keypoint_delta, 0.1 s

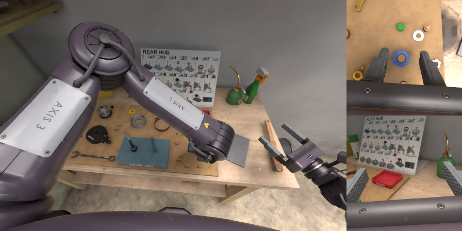R 359 422 261, -45 0 89, 89 0 45, 110. L 118 551 267, 10 90 43, 97 0 -23, 45. Base. Camera 629, 0 78 63, 100 0 0

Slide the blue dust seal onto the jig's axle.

R500500500 L500504500 B500500500
